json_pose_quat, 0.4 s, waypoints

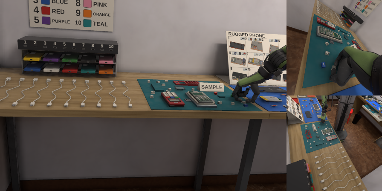R 214 -436 0, -1 1 -100, 93 -36 -1, 3, tips 18 33 106, 18 59 108, 6 44 71, -10 40 63. Base. Camera 608 665 355, 3 -95 -31, -100 -5 7
{"arm": {"position": [0.214, -0.436, 0.000], "rotation": [0.007, -0.824, -0.566, 0.001], "gripper": 0.003, "thumb": [0.018, 0.033, 0.106], "index": [0.018, 0.059, 0.108], "middle": [0.006, 0.044, 0.071], "ring": [-0.010, 0.040, 0.063]}, "base": [0.000, 0.000, 0.000]}

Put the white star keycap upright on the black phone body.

{"arm": {"position": [0.214, -0.436, 0.004], "rotation": [0.007, -0.819, -0.573, 0.001], "gripper": 0.000, "thumb": [0.018, 0.037, 0.105], "index": [0.019, 0.054, 0.106], "middle": [0.006, 0.044, 0.067], "ring": [-0.010, 0.040, 0.059]}, "base": [0.000, 0.000, 0.001]}
